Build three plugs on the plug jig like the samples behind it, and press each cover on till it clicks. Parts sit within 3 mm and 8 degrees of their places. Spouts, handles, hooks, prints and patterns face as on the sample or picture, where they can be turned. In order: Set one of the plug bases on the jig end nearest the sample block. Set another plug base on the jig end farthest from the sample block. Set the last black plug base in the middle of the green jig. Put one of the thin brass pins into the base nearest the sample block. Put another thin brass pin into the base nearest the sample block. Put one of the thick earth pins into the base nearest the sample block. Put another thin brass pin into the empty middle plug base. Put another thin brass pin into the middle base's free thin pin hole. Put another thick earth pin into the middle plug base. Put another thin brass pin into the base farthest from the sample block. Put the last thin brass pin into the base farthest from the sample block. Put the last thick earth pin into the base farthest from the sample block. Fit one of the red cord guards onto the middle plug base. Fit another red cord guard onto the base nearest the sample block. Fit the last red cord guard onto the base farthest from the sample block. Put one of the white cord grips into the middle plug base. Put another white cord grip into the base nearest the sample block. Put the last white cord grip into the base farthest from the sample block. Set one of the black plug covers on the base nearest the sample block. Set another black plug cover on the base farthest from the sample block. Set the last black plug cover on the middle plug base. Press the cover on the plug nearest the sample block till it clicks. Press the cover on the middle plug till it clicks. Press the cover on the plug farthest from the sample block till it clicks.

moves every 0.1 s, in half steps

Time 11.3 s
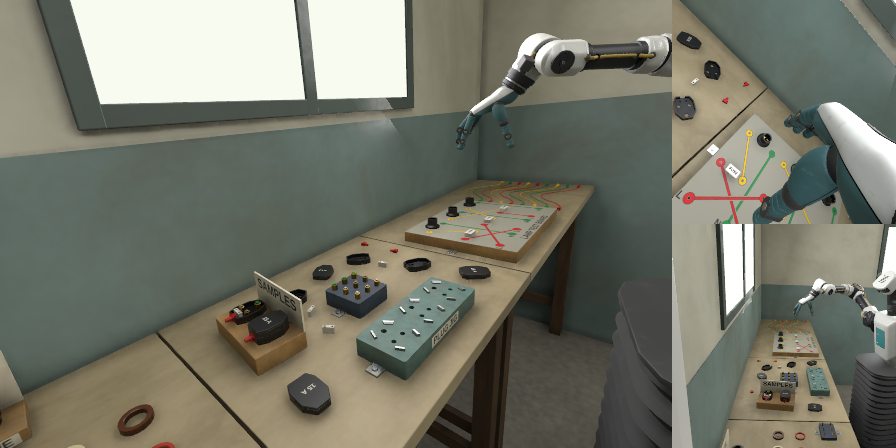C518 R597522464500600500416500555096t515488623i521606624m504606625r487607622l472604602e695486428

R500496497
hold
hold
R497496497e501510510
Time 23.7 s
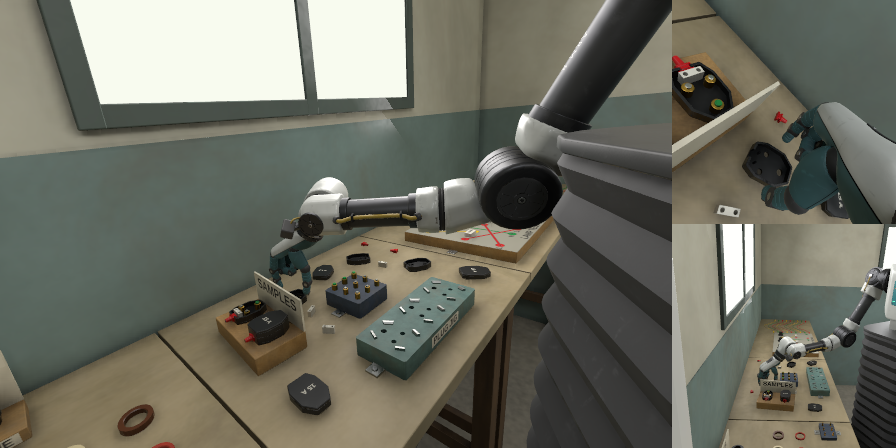C518 R470583411500600500415500552038t515510624i515583625m506543575r490540566l479539560e562527362

hold
hold
hold
R500506500500498500500
R499514501
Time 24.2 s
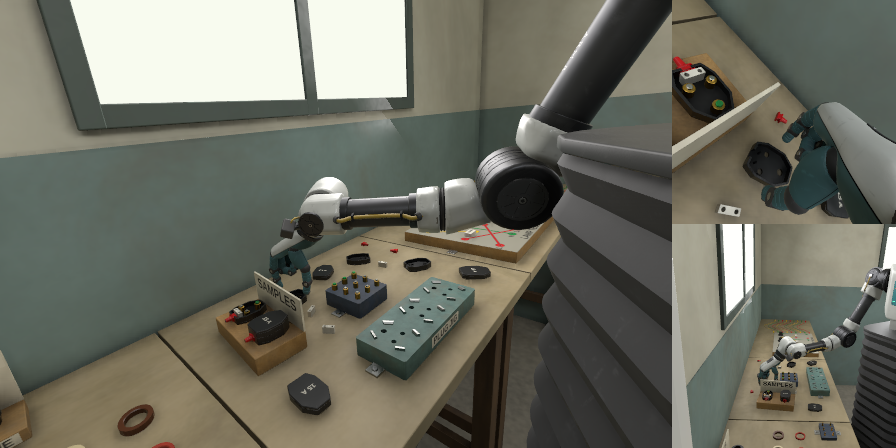C518 R470583411500600500414500552038t515510624i515583625m506543575r490540566l479539560e562527362

R500520500
R500520500
R501516499
R501508499
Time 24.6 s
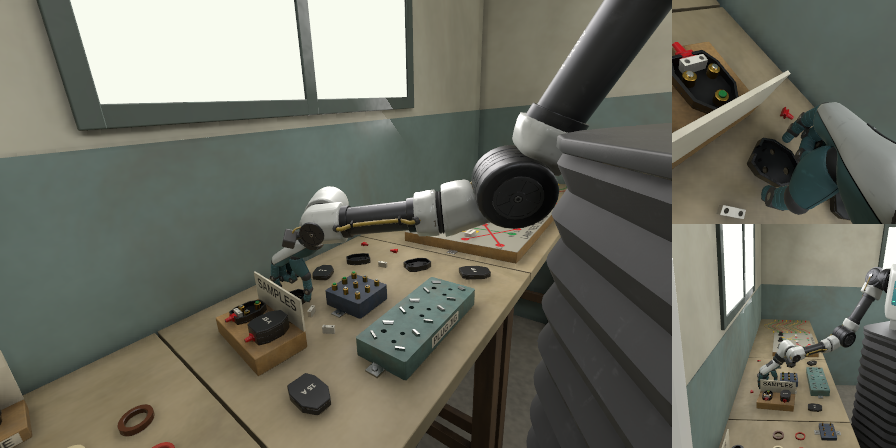C518 R470588411500600500414500551038t515510624i515583625m506543575r490540566l479539560e561526362

R500502497
hold
hold
hold
Rt501507500i500495500
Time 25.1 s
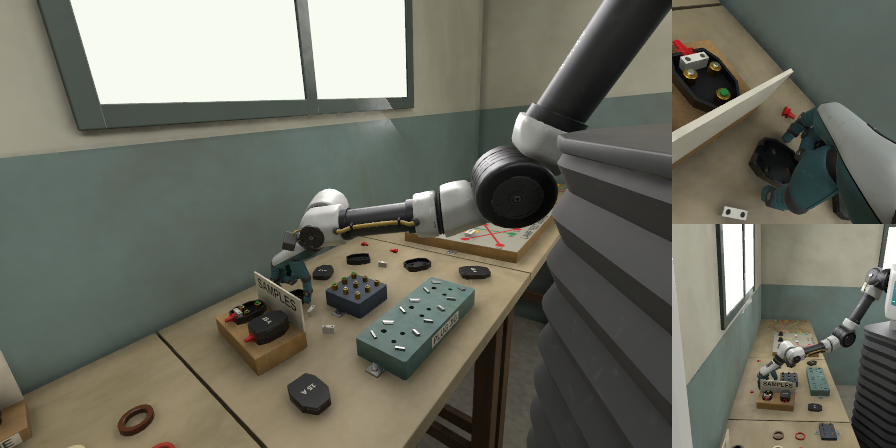C518 R470589411500600500414500551038t515510624i515583625m506543575r490540566l479539560e560526362

hold
Rt500506500i500495500
Rt500504500i500495500
Ri500495500
Rm500500499
Rt501511498i501489498m500500497r500500498l500500498
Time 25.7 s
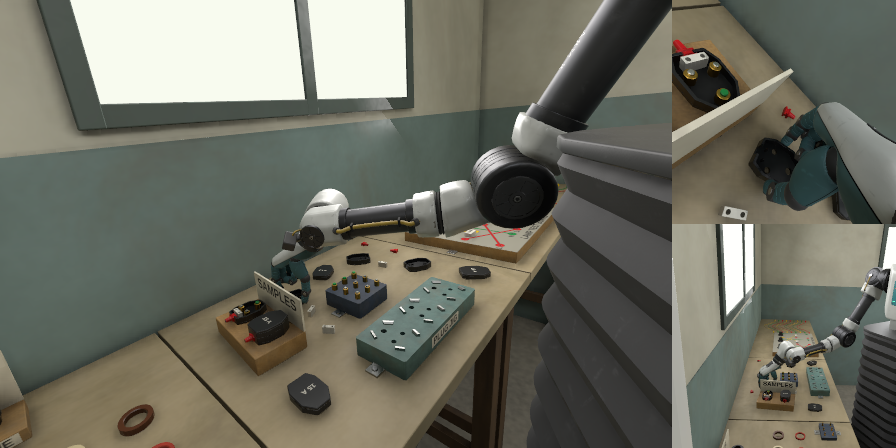C518 R470589411500600500414500551029t515516625i515577626m506543574r490540566l479539560e560526362

Rt501519496i502482496r500500497
R504486496500498500500t501520496i502481496m500500497r500500497l501500497
R507466493500496500500t501521496i502480496m500500497r500500497
R521448479500484500500m500500497r500500497l501501497
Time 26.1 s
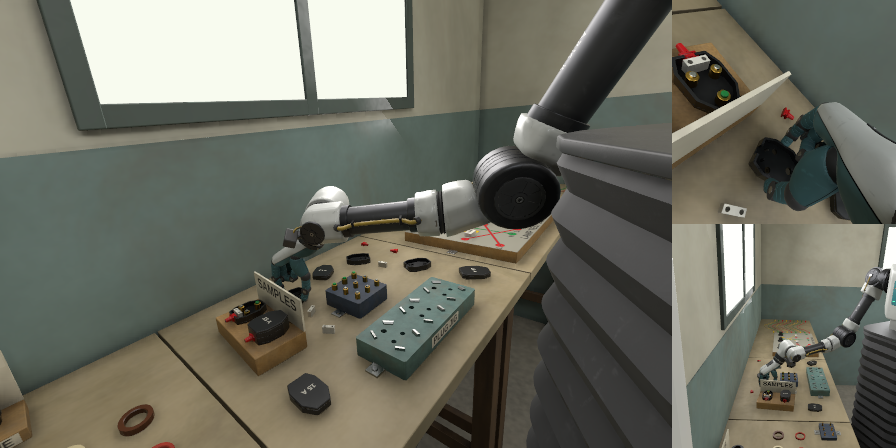C518 R471586411500600500414500550026t515518624i515575625m506544570r490540562l479539557e562527362

R541438456500468500500m500500497r500500497
R563444435500452500500m500500497r500500497l500500498
R570452426500442500500m500500497r500501497l500500498
R577462421499438499500
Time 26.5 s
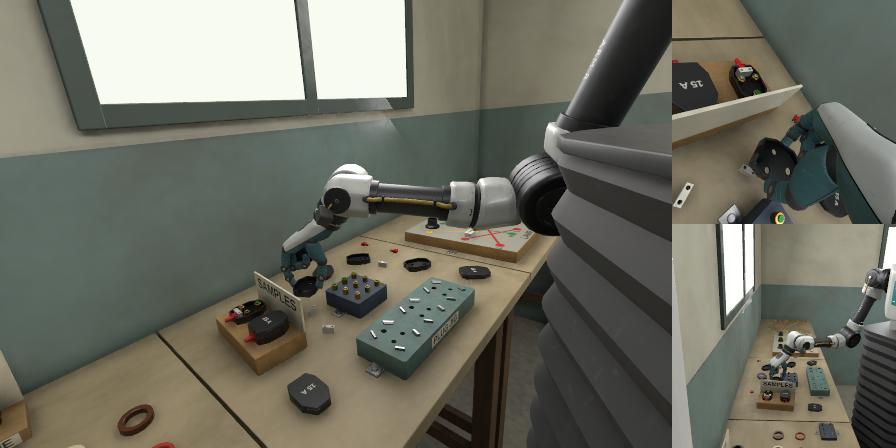C518 R481576400500600501403500524026t515518624i515575625m506544566r490540559l479540554e577531362

R577468419499436499500m500500497r500501498l500501498
R577476419499436499500
R577480416497434500500
R578486414497434500500m500501499r499501499l500501499
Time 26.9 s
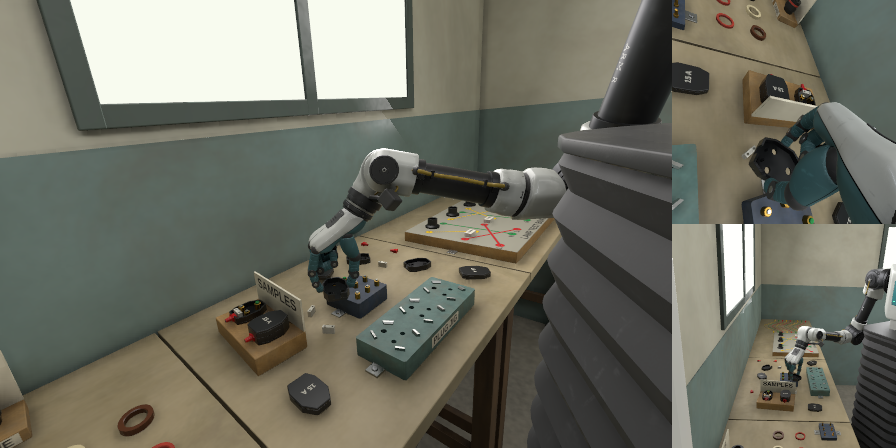C518 R497571384500600501402500480026t515518624i515575625m506544564r491541557l479541552e594531365

R580492416499434499500
R577504419499436499500
R574516421499438499500
R560528435499450499500
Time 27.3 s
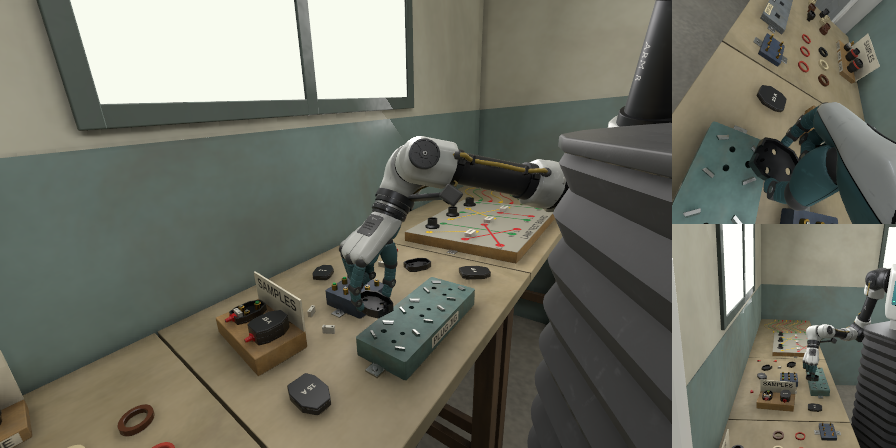C518 R513571368500600501420500439027t515518624i515575625m506545563r490542556l478542551e606529364

R537536458499468499500
R514532480499484499500
R504518493
hold
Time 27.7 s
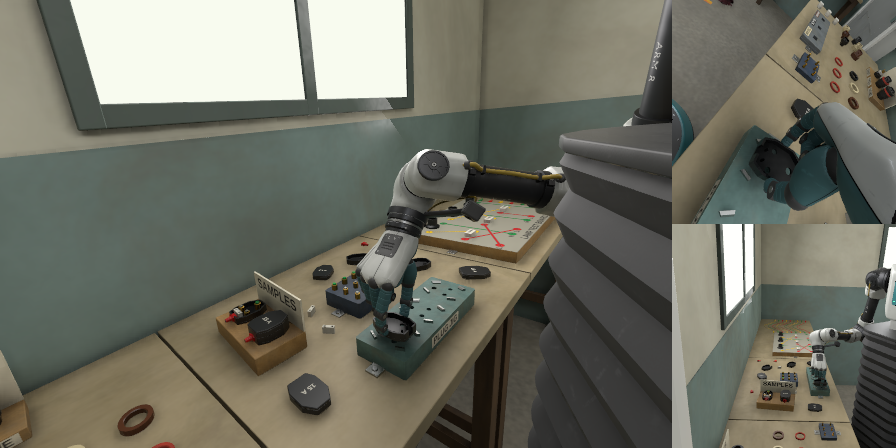C518 R518577363500600500431500428027t515518624i515575625m506545563r490542556l478542551e608530360

hold
hold
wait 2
R497498497
R496498499
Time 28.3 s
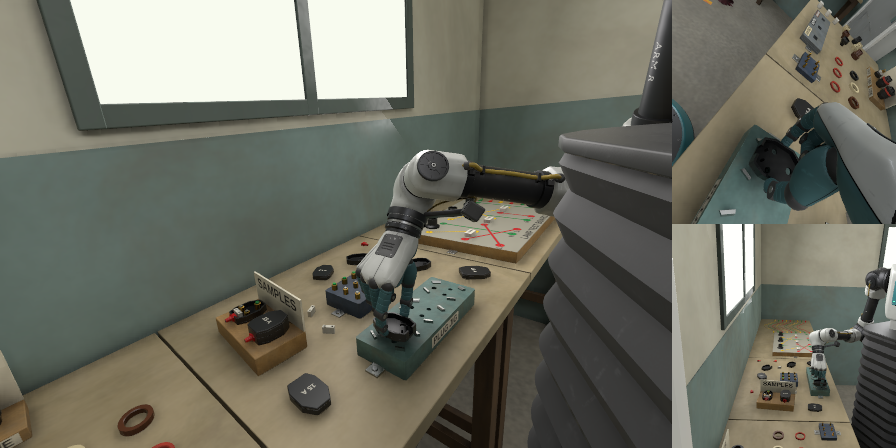C518 R518577363500600500431500428027t515518624i515575625m506545563r490542556l478542551e608530361

hold
hold
hold
R500502497
R500506497
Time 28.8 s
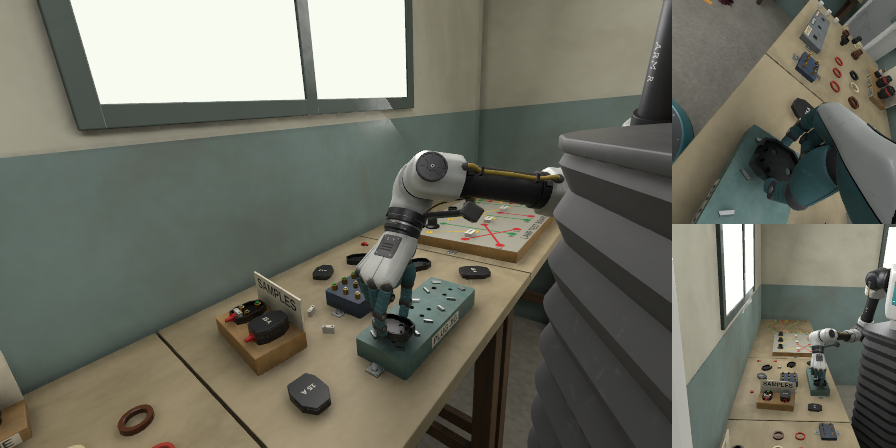C518 R518578363500600500431500428027t515518624i515575625m506545563r490542556l478542551e608530360

R500508497
R499508499
R499508499
R499506499
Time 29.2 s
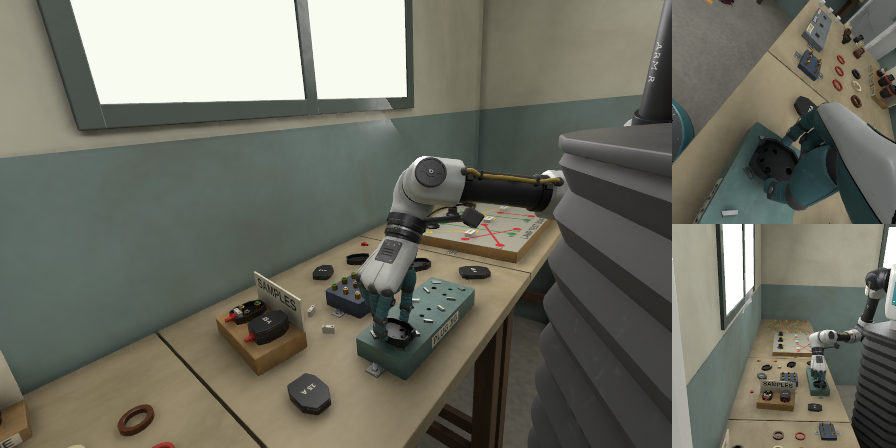C518 R518580363500600500431500428027t515518624i515575625m506545563r490542556l478542551e608530360

hold
hold
R499496499
R499490499
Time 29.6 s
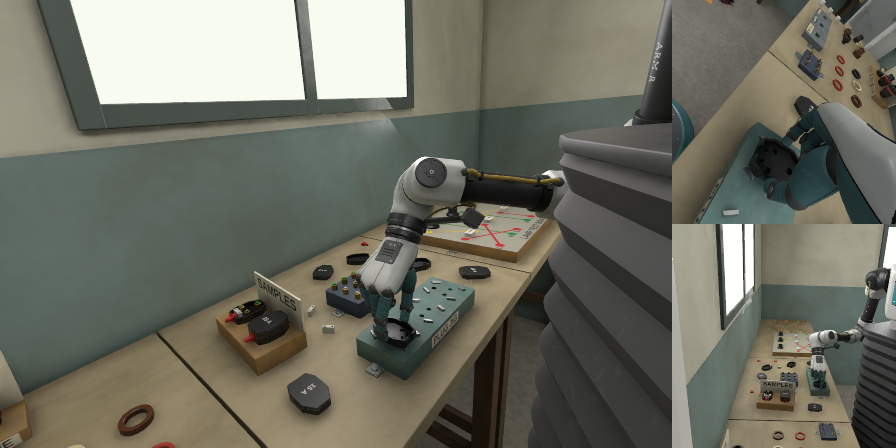C518 R518580363500600500431500428027t515518624i515575625m506545563r490542556l478542551e608530360

R499486499
R499486499
R499488499
hold
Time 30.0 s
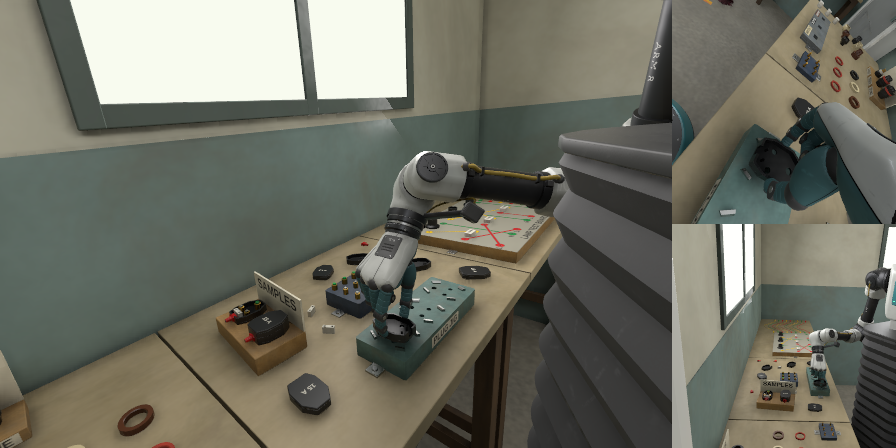C518 R518577363500600500431500428027t515518624i515575625m506545563r490542556l478542551e608530360

hold
R499496499
hold
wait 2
R500502497
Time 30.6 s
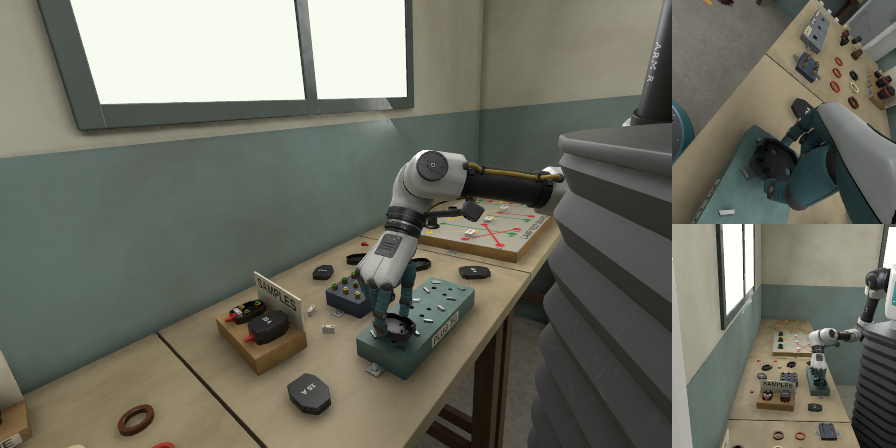C518 R518577363500600500431500428027t515518624i515575625m506545563r490542556l478542551e608530361

R501504499
R501508499
R499508499
R497506497
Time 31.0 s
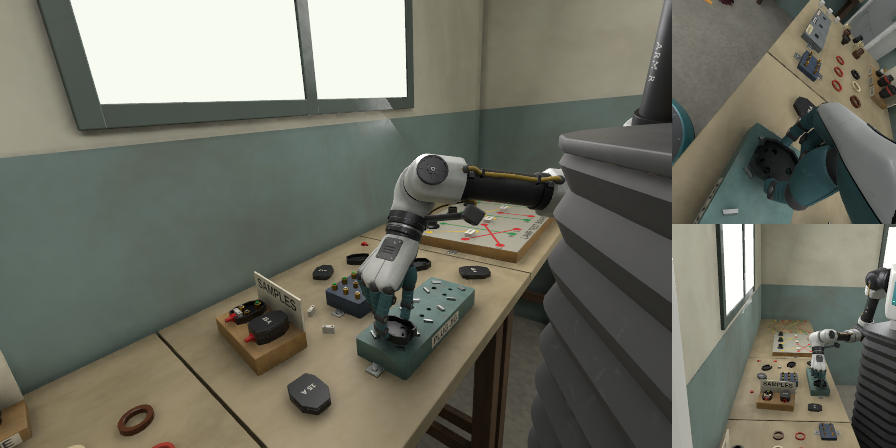C518 R518579363500600500431500428027t515518624i515575625m506545563r490542556l478542551e608530360

R497504497
hold
hold
hold
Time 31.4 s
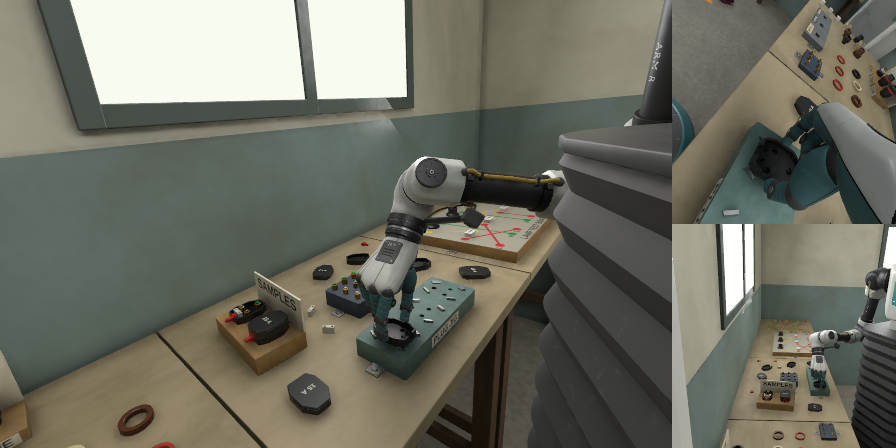C518 R518580363500600500431500428027t515518624i515575625m506545563r490542556l478542551e608530360

R500500500t500511498i501490498
Rt500499500i500499500
Rt500498500i500502500
R499492499500502500500t500496500i500504500
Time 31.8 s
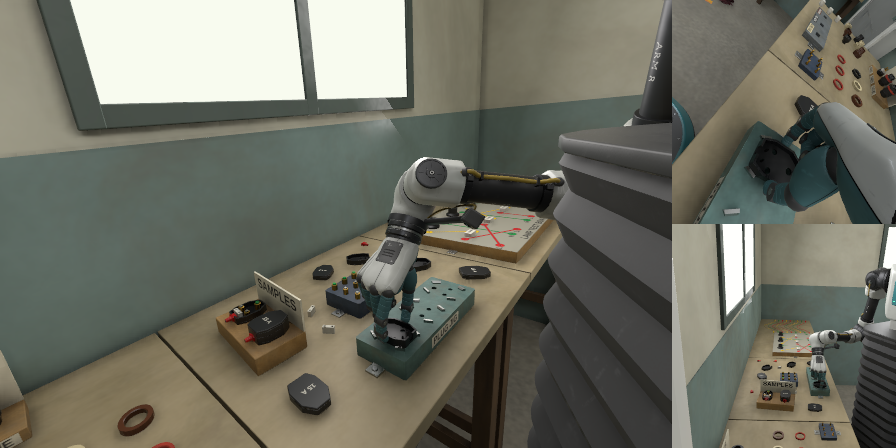C518 R518580363500600500431500428030t515516624i514577625m506545563r490542556l478542551e608530360

R499476507500506500500t500493500i500507500m500499503r500499502l500499501
R497460520500516500500t500494500m500500506l500500503
R495460549500536500500t500497500m500500506r500499506l500499503
R494470576500554500500m500500506r500499504l501498506
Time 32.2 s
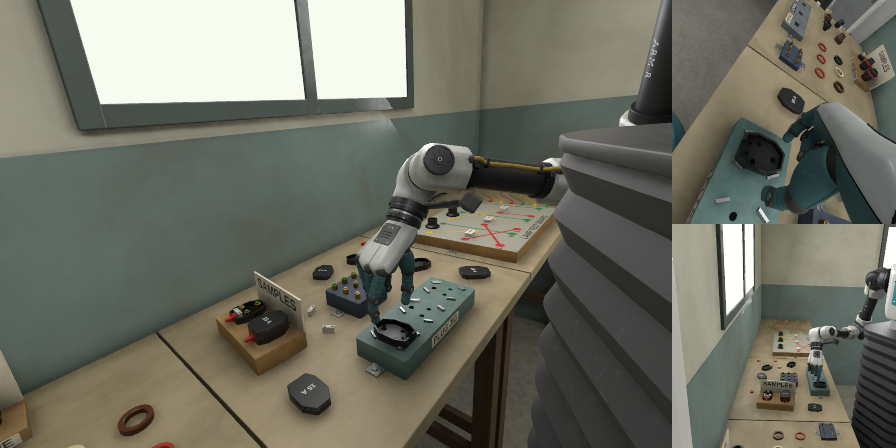C518 R517574370500600500419500441039t515510624i514583625m506544569r490540561l478541554e611528366

R492482592500564500500m500499505
R491490593500568500500r500500502l500500503
R491496596500570500500m500500502r500500502l500500502
R491500596501570501500r500500502
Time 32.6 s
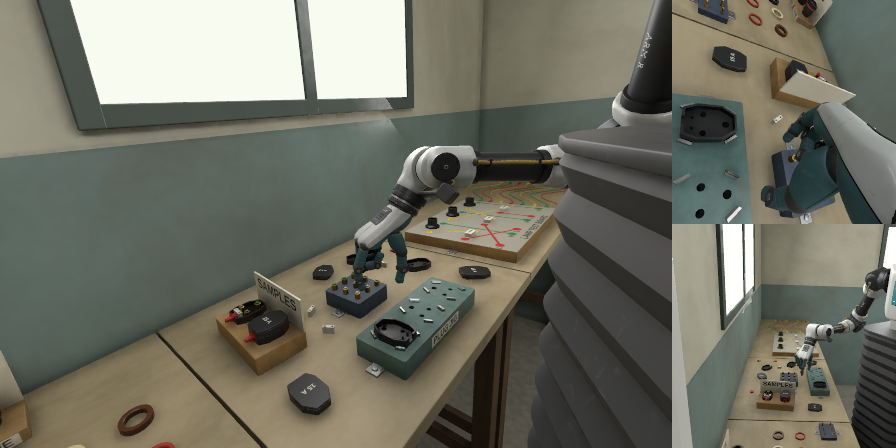C518 R516572390500600499401500484039t515510624i514584625m506543573r490540564l478539559e617520378

R491502596503570500500r500500502
R492504595501570499500r500500502
R492506598501570499500
R492508598503570500500
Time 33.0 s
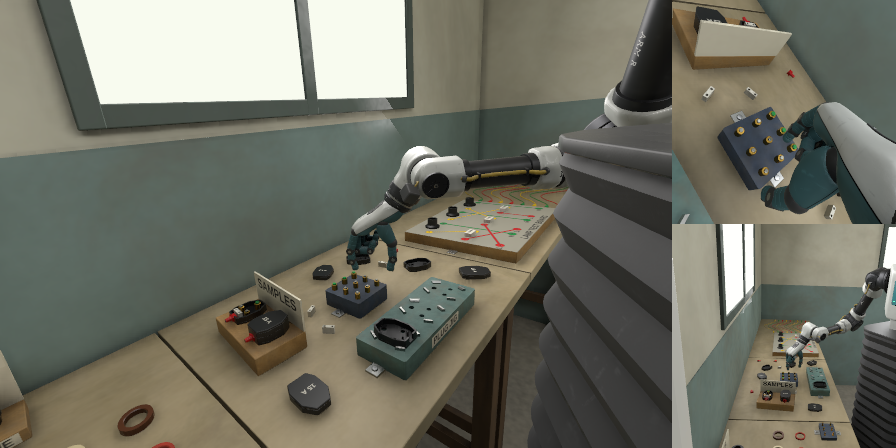C518 R514573410500600499405500532039t515510624i514584625m506544574r490540566l478539559e615519382

R491510596503570500500
R491512596501570499500
R491512596501570499500
R492514598501572499500
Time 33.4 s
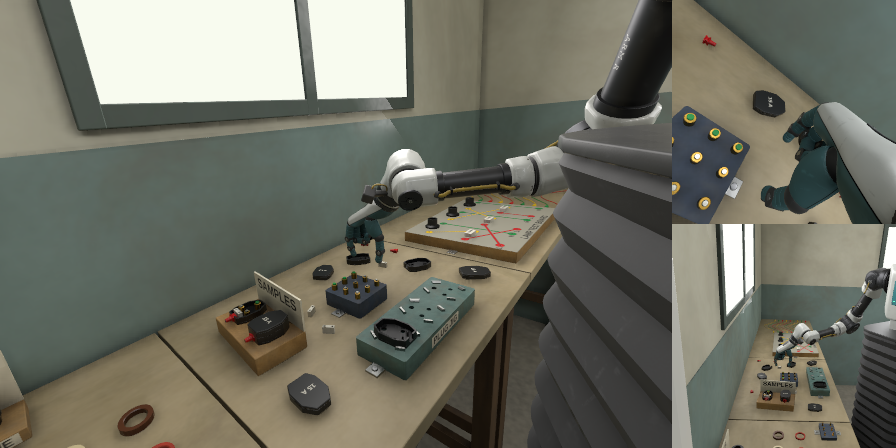C518 R513575430500600499431500573039t515510624i514584625m506544574r490540566l478539559e606522382

R492516595501570499500
R492516595501570499500
R491518593501570499500
R492520589501566499500
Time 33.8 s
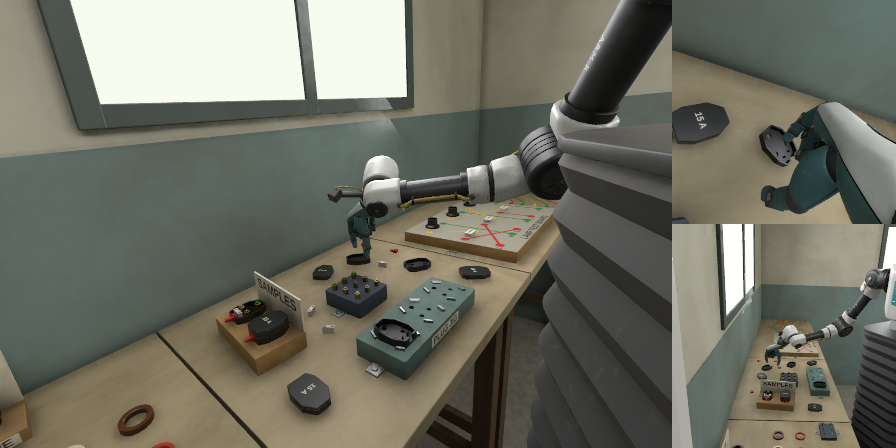C518 R511579449499600499473501596039t515510624i514584625m506544574r490540566l478539559e589523383

R494522571501552499500
R495520549501538499500
R498514521501522499500
hold
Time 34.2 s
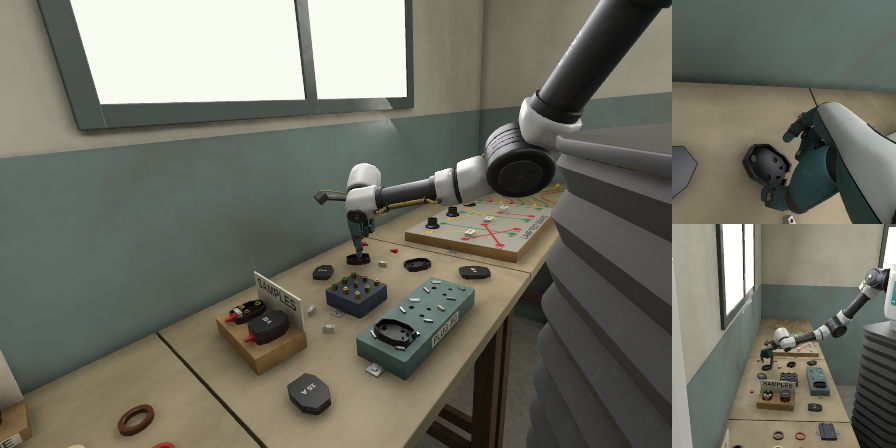C518 R510583459500600500496500600039t515510624i514584625m506544574r490540566l478539559e574521384

hold
hold
hold
hold
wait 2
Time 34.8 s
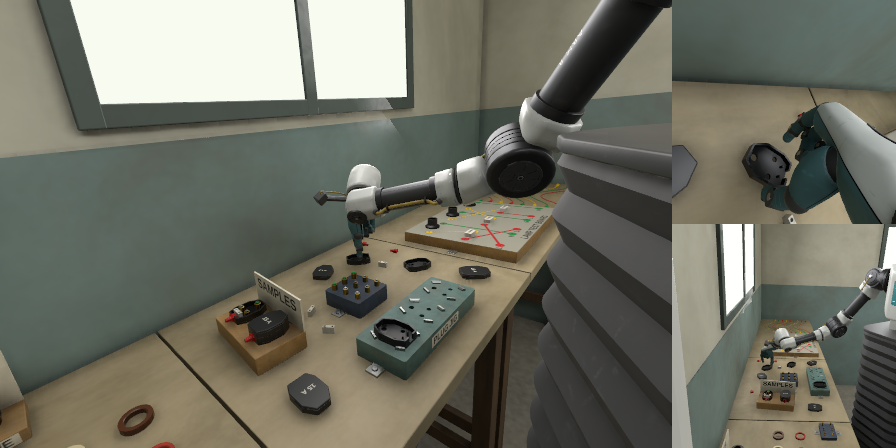C518 R510583458500600500496500600039t515510624i514584625m506544574r490540566l478539559e574521383

R503496497
hold
hold
hold
R499506499
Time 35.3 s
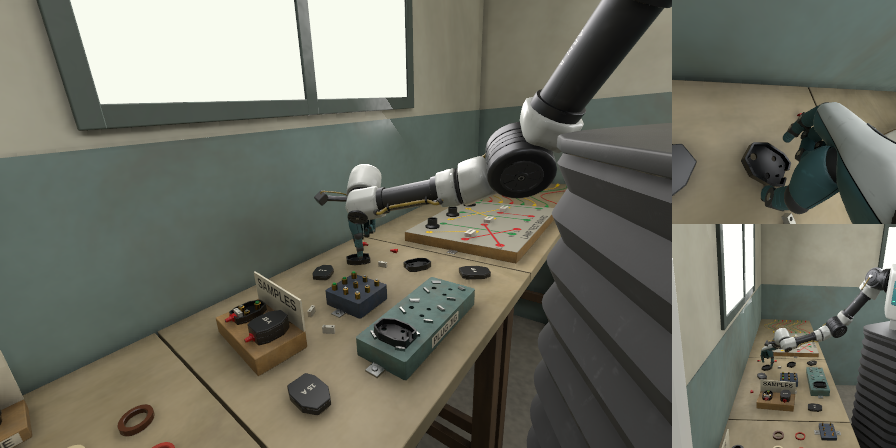C518 R510583458500600500496500600039t515510624i514584625m506544574r490540566l478539559e574521383

R497514500500502500500
R499520499
R499520499
R501516499
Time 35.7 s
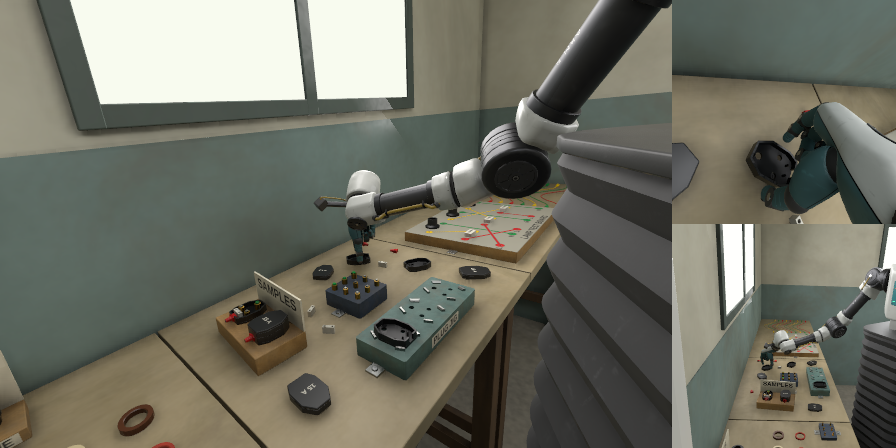C518 R510587459500600500497500600039t515510624i514584625m506544574r490540566l478539559e572521382

R501508499
R501502499
hold
hold
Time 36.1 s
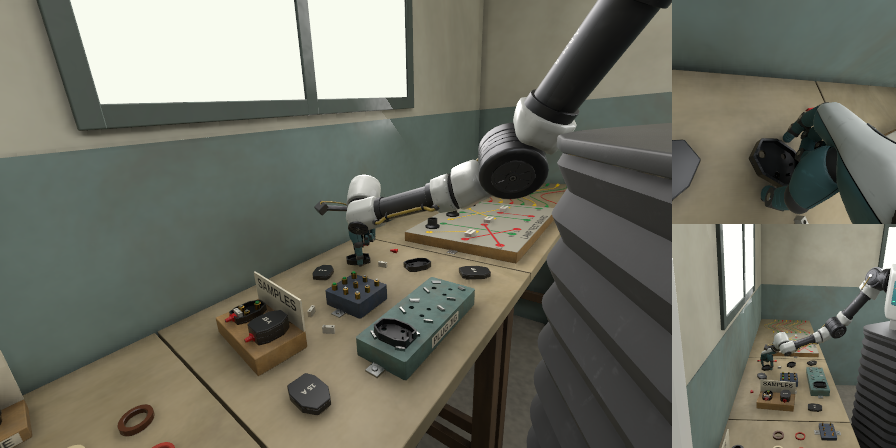C518 R510589459500600500497500600039t515510624i514584625m506544574r490540566l478539559e571521382

hold
hold
hold
R501494499
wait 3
Rt500505500i500495500
hold
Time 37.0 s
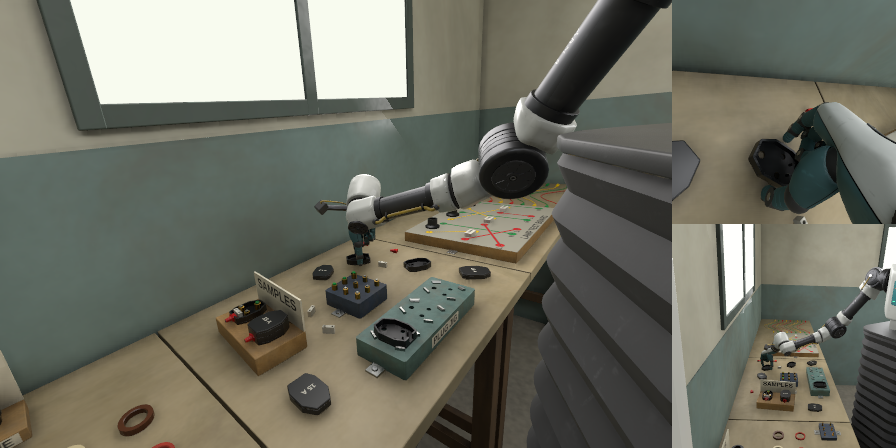C518 R510589459500600500497500600037t515511624i514582625m506544574r490540566l478539559e571521382

Ri500495500
Rt500504500i500495500
Ri500495500
Rt500504500i500495500
Ri501495499
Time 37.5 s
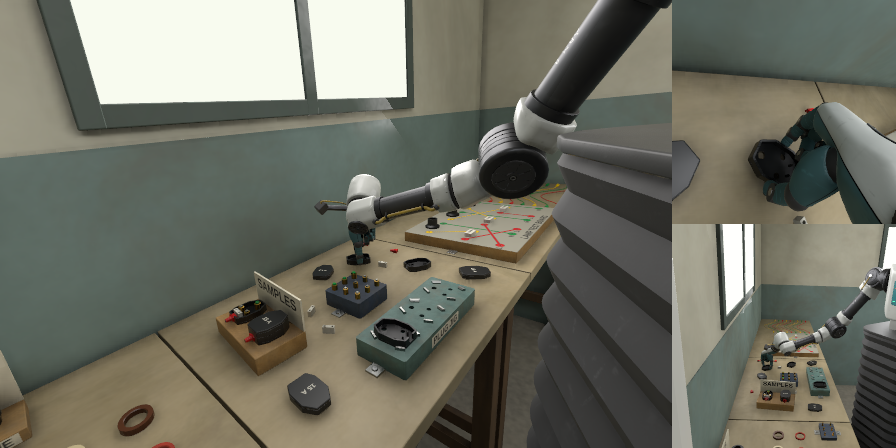C518 R510589459500600500497500600029t515516625i514576626m506544574r490540566l478539559e571521382

Rt501512498i502488498m500500498r500501498l501500498
Rt502519496i503482496m500500497r500500497
Rt502520496i502481496m500500497r500500497l501500497
R500486494t502521496i502479495m500500497r500500497
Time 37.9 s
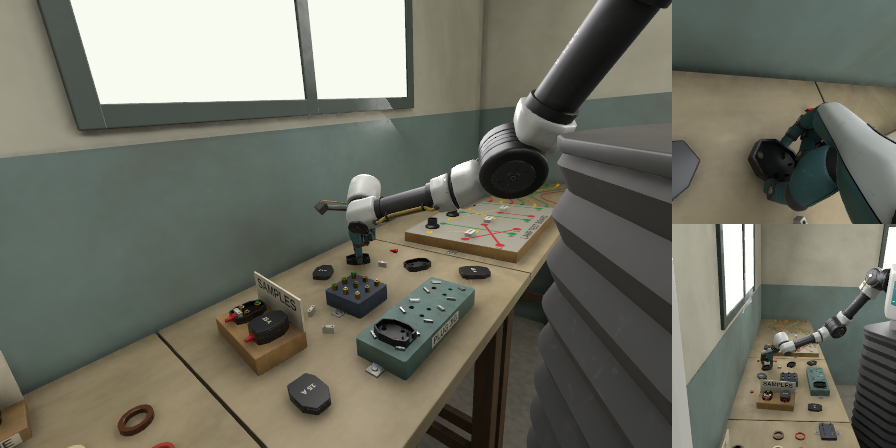C518 R510589459500600500497500600027t515518624i515575625m506544571r490540563l479539557e571521382

R497468489500504500500m500500497r500500497l501500498
R490452470500510500500m500500497r500500497l500500498
R482444445500520500500m500500497r500500497l500500498
R477452431500526500500
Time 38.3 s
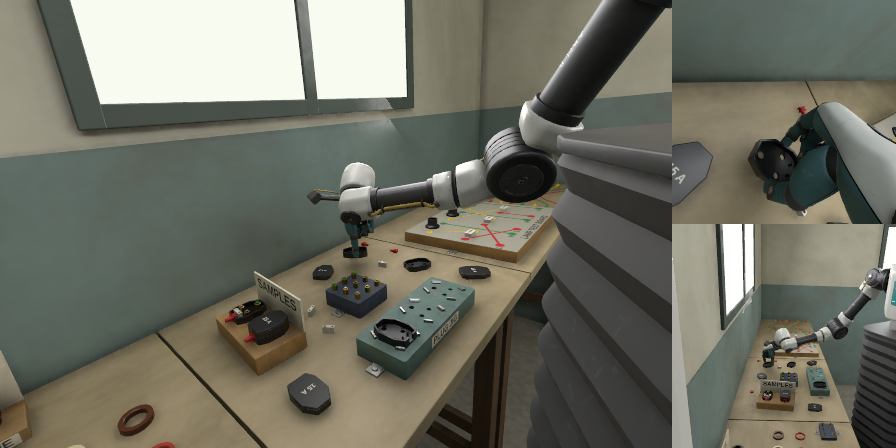C518 R508580452500600500506500600027t515517624i515575625m507544567r490540559l479539554e573522380

R476466433500526500500m500500497r500501498l500501498
R483482452499518499500
R490492476
R499496493m500501498r500501498l500501499
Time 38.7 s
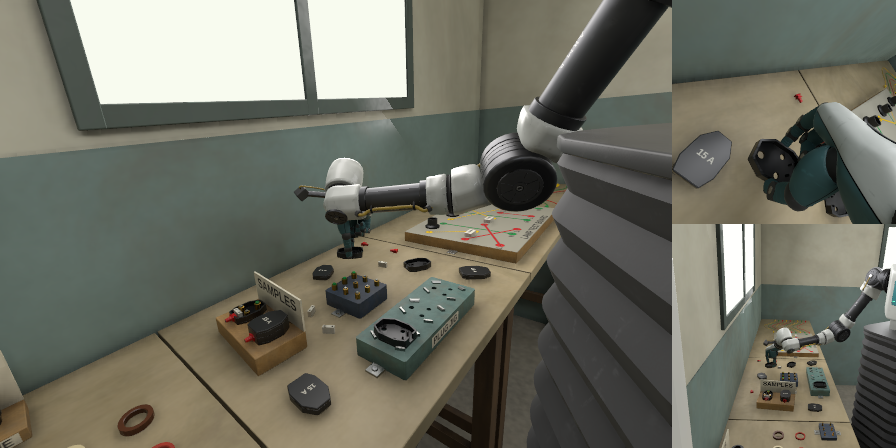C518 R505577444500600500517500599027t515517624i515575625m507544564r490541558l479540552e569524375

hold
hold
Rr499502499l500501499
B493499500
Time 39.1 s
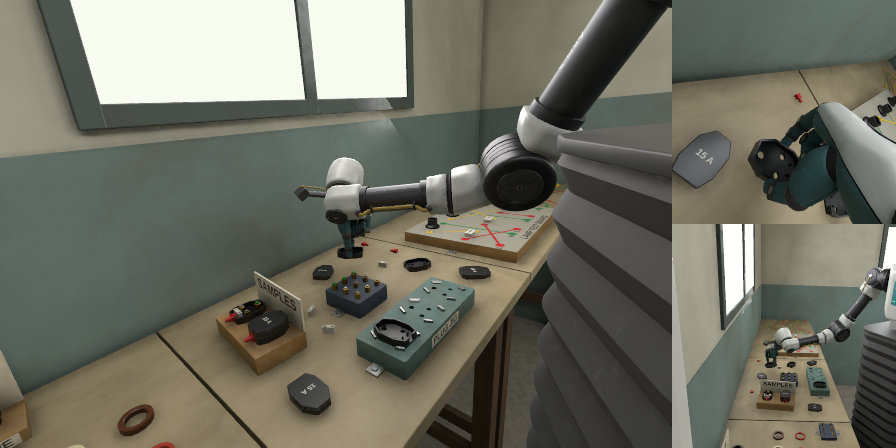C518 R505577444500600500516500599027t515517624i515575625m507545563r490543556l478542551e569524375

B482497500
B468494499
B455492499
B445490499
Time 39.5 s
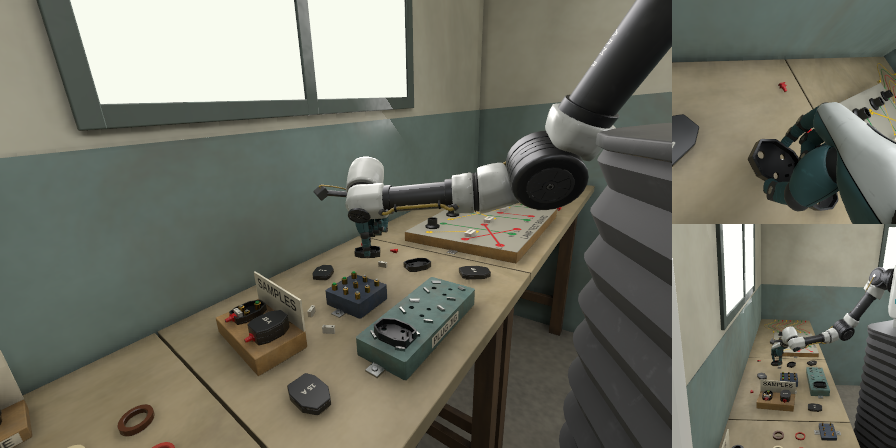C518 R519577443500600500517500599027t515517624i515575625m507545563r490543556l478542551e582524375

B439489499
B435488498
B435489498
B438490498
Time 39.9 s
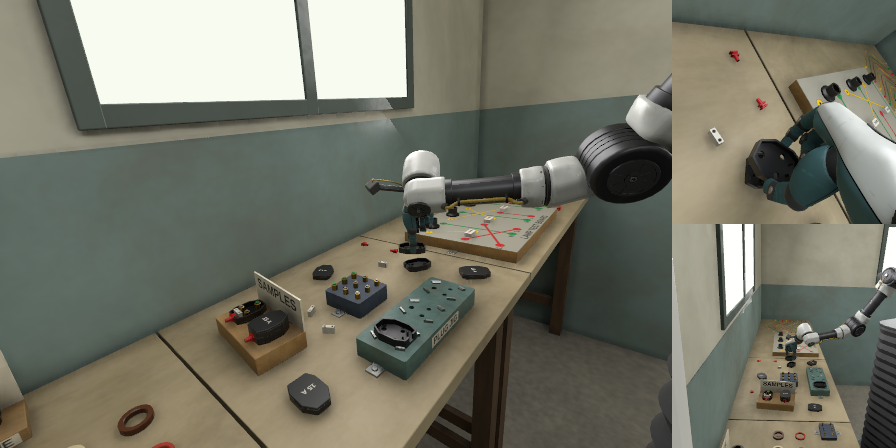C518 R547577442500600499517501599027t515517624i515575625m507545563r490543556l478542551e607524373

B444490499
B453491499
B465493499
B478496499
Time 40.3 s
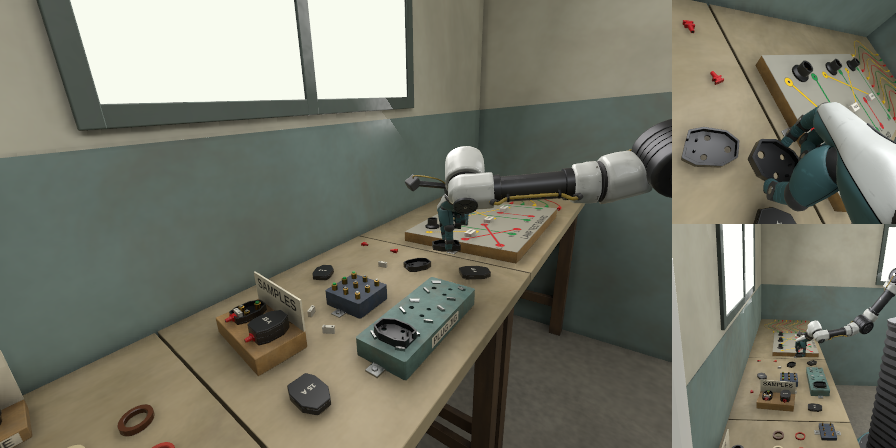C518 R566577440500600500517501598027t515517624i515575625m507545563r490543556l478542551e628524371

hold
hold
hold
hold
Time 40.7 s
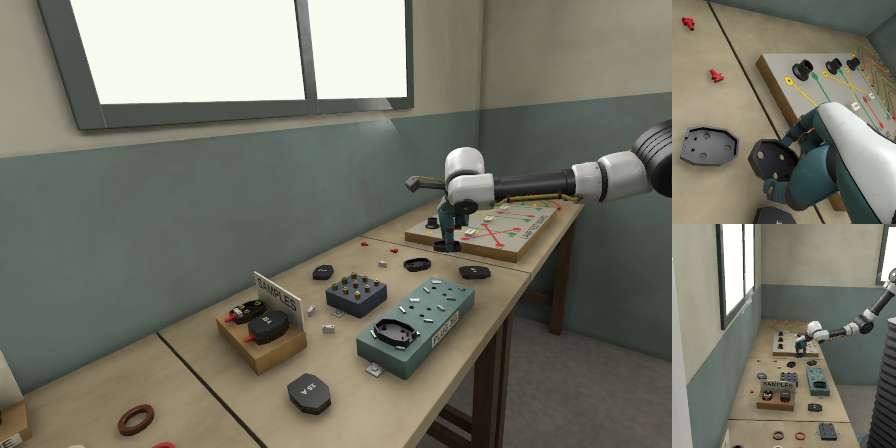C518 R565577440500600499517500598027t515517624i515575625m507545563r490543556l478542551e629524371

hold
hold
hold
hold
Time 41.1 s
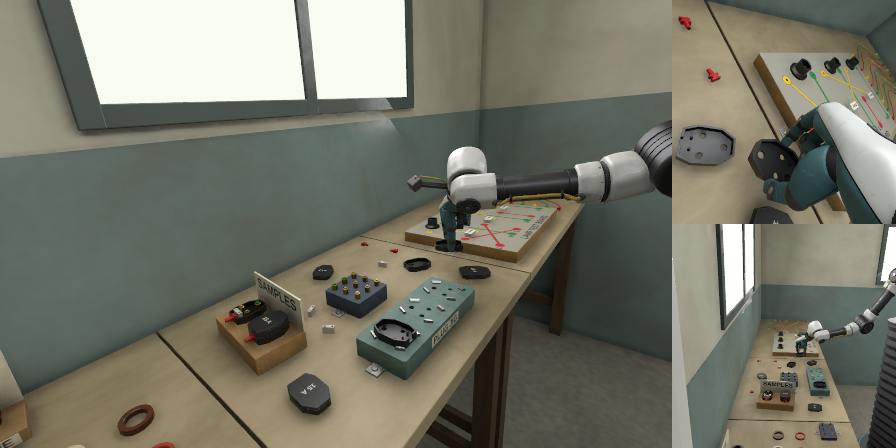C518 R567577441500600500517500598027t515517624i515575625m507545563r490543556l478542551e630524371

hold
R493488482500506500500
R486480463500514500500
R475476438500522500500
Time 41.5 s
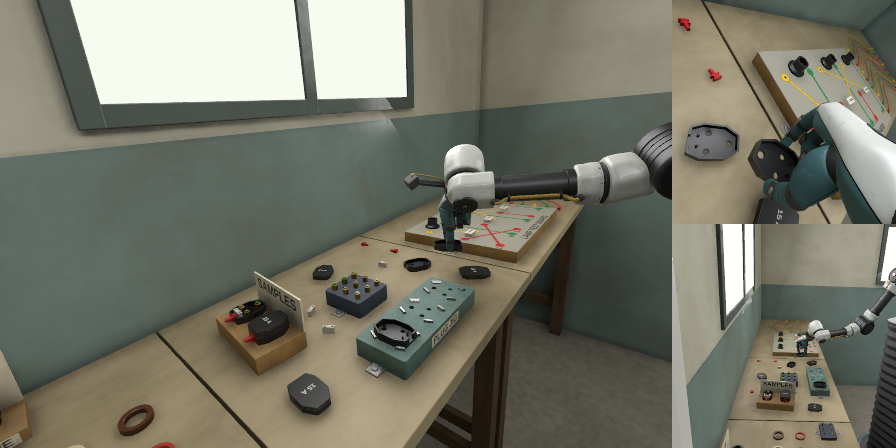C518 R565575436500600499523501597027t515517624i515575625m507545563r490543556l478542551e629524370

R468482416500530500500
R463486402500536500500
R461492401501538499500
R460494399501536499500
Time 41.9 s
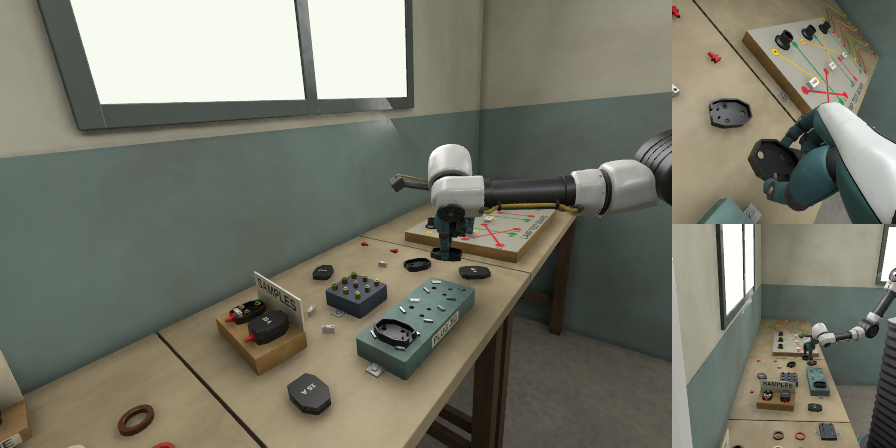C518 R557573417500600500546500589027t515517624i515575625m507545563r490543556l478542551e618525358

R461498401500536500500
R463504402500536500500
R465508411500534500500
R475516435500524500500
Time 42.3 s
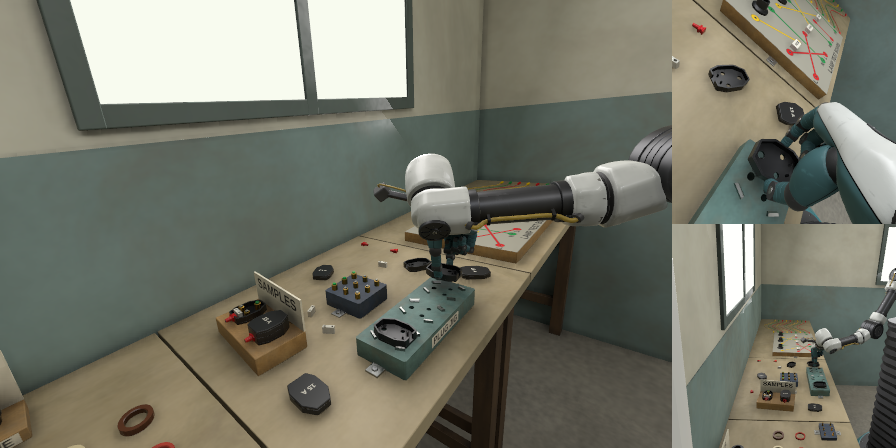C518 R550575399500600501566500575027t515517624i515575625m507545563r490543556l478542551e607522346

R486520457500516500500
R496514482
hold
R501496499499500501500
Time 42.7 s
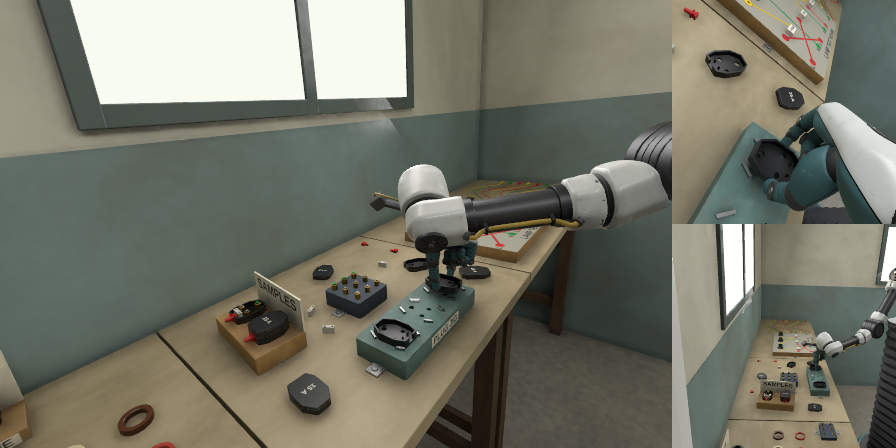C518 R548578395500600501570499572027t515517624i515575625m507545563r490543556l478542551e603520344

hold
hold
R501500499
R501504499
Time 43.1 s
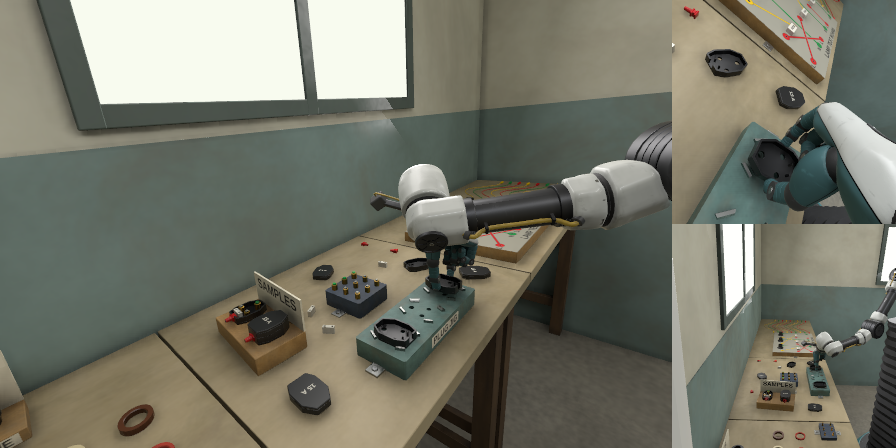C518 R548578395500600500570500572027t515517624i515575625m507545563r490543556l478542551e604520344

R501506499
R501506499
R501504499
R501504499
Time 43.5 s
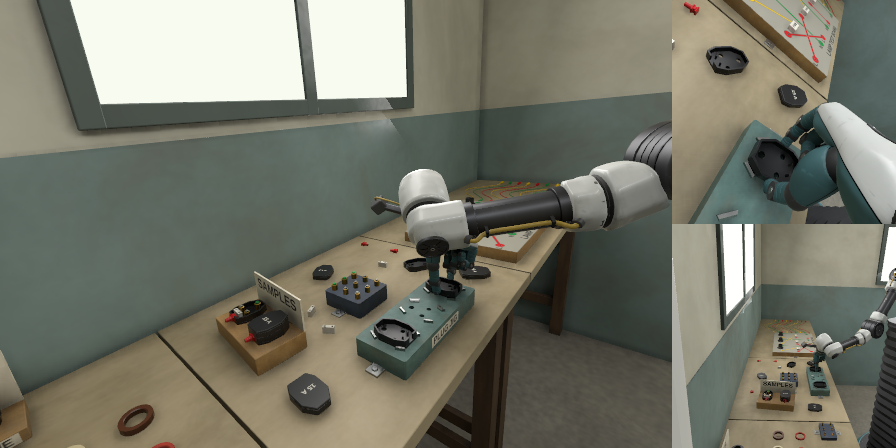C518 R548580395500600500570500572027t515517624i515575625m507545563r490543556l478542551e603520344

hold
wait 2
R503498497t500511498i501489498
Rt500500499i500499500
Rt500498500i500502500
